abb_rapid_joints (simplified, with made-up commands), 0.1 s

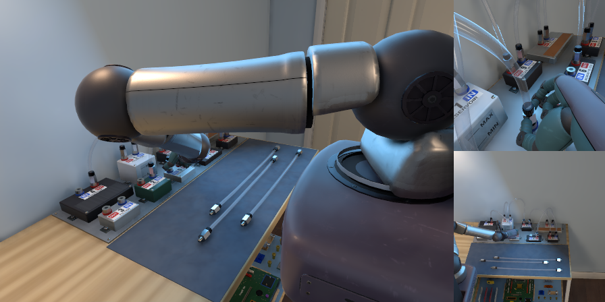R joints -20 94 -58 90 -8 -32 138, 658 -242 46, 69 14 -72, 24 -97 5, 6, tips 19 32 106, 18 61 108, 6 45 63, -10 43 56, -22 42 51. Torso joints 755. Base. Camera 81 360 451, 46 -79 -40, -87 -49 -3
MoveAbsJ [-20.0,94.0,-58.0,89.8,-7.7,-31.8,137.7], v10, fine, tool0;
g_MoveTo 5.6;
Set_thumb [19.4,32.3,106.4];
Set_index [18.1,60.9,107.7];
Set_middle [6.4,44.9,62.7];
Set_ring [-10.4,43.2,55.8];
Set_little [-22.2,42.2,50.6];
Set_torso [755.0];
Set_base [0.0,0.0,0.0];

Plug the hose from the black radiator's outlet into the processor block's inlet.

MoveAbsJ [-19.8,94.5,-57.8,89.2,-7.5,-31.5,137.6], v50, fine, tool0;
g_MoveTo 0.0;
Set_thumb [20.5,56.5,90.4];
Set_index [24.2,36.2,87.9];
Set_middle [6.4,45.0,62.7];
Set_ring [-10.8,42.7,55.5];
Set_little [-21.8,42.2,50.5];
Set_base [0.0,-0.2,0.0];
